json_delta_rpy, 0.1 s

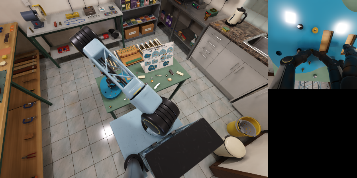R 669 69 69, 0 -6 -100, 7 -100 6, 2, tips 0 -15 175, 30 105 171, 0 10 177, -30 106 171. Camera -2 172 1118, 43 -23 -87, -48 -88 0

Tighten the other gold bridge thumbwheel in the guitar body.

{"arm": {"rotation": {"roll": -0.1, "pitch": 0.2, "yaw": -11.5}, "grip": 0.00}}
